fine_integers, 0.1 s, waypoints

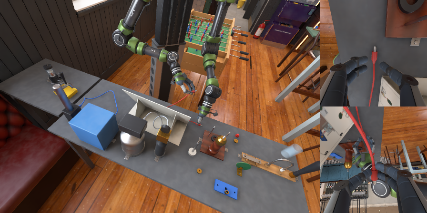R 352 -50 240, 59 55 -60, -68 74 1, 8, tips 0 -12 144, 12 12 145, -12 14 146. L 470 1 51, 0 1 -100, 64 -77 -1, 27, tips 0 22 146, 12 -21 147, -12 -21 147. Base. Camera 866 -555 862, -56 32 -76, 39 91 10
35236,-4999,23976,-8137,20939,4168,753,0,-1189,14362,1152,1173,14510,-1151,1376,14604,46966,64,5113,-29453,-10666,-58,2651,0,2228,14558,1152,-2124,14669,-1151,-2142,14669,0,0,0

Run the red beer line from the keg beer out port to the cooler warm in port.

35284,-4960,24023,-8135,20941,4167,0,0,1078,13177,1151,-615,13709,-1152,-627,13703,47081,33,2937,-29459,-10635,-53,2634,0,2298,14593,1152,-2143,14695,-1152,-2138,14699,-21,37,2
